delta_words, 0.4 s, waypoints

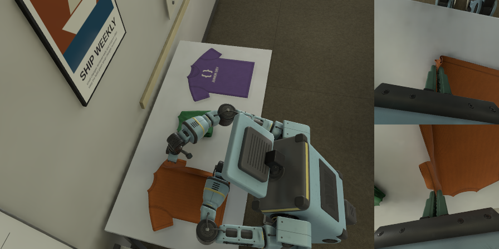R -230 1514 773, -19 98 3, -25 -2 -97, 4. L 50 1585 677, 5 98 18, -26 19 -95, 5. Base. Camera 1638, -9 83 55, 99 10 0

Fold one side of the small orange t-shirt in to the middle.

R left 11 up 6 near 43 tipleft 3 open 1 L left 4 up 2 near 14 tipaway 3 tipright 1 open 2 B500500500
